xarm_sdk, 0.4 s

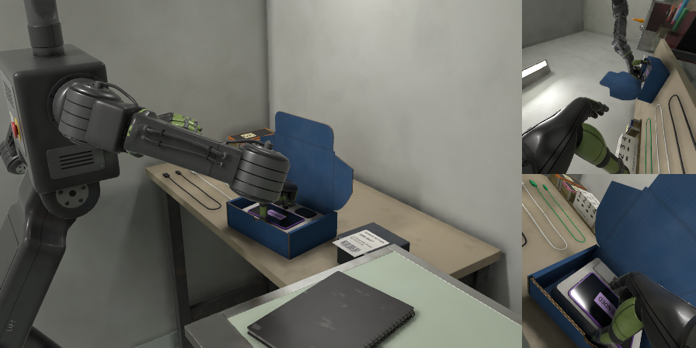R 478 -116 856, 2 1 -100, 92 40 2, 54, tips 15 1 125, 15 96 126, 7 45 63, -10 43 56, -22 42 50. L 407 267 948, 76 -27 -59, -17 80 -58, 96, tips 15 12 123, 21 -106 124, 4 -106 125, -13 -107 122, -28 -104 102. Base. Camera -165 -1206 1495, 45 81 -38, 87 -50 -3
right.set_servo_cartesian([477.7, -116.4, 856.5, 178.7, 0.0, 113.6])
right.set_gripper_position(482)
right.move_thumb(14.9, 1.0, 125.0)
right.move_index(14.8, 95.7, 125.7)
right.move_middle(6.6, 45.2, 62.7)
right.move_ring(-10.2, 42.8, 55.6)
right.move_little(-22.0, 41.6, 50.5)
left.set_servo_cartesian([406.6, 267.3, 948.4, -135.7, 34.4, -139.3])
left.set_gripper_position(850)
left.move_thumb(15.0, 12.0, 123.1)
left.move_index(21.1, -105.7, 124.2)
left.move_middle(4.0, -106.2, 125.3)
left.move_ring(-12.5, -106.9, 121.5)
left.move_little(-28.1, -104.4, 102.2)
base.move(0.0, 0.0, 0.0)

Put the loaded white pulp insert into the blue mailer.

right.set_servo_cartesian([477.3, -116.7, 847.4, 178.5, 0.1, 113.6])
right.set_gripper_position(350)
right.move_thumb(16.2, 37.9, 122.1)
right.move_index(16.7, 61.6, 124.8)
right.move_middle(6.6, 45.3, 62.7)
right.move_ring(-10.6, 42.3, 56.2)
right.move_little(-21.5, 41.6, 50.4)
left.set_servo_cartesian([406.5, 267.5, 948.4, -135.8, 34.4, -139.4])
base.move(0.0, 0.1, 0.0)
